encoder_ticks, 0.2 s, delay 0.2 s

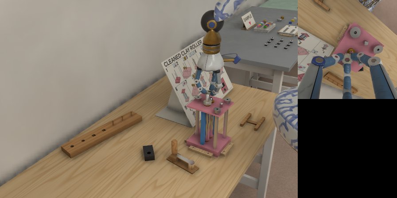R joints -32 25 15 115 -10 41 -70, 352 289 222, 0 0 -100, -54 84 0, 20, tips 0 -19 146, 16 9 146, -16 9 146. Torso joints 585. Base. Camera -532 914 785, 80 -35 -48, -42 -91 -5
1687,2337,2224,3355,1937,2517,1257,20,0,-19,146,16,9,146,-16,9,146,585,0,0,2048

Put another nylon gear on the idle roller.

1688,2336,2226,3364,1939,2506,1256,6,0,-11,142,6,4,140,-5,3,140,585,0,0,2048
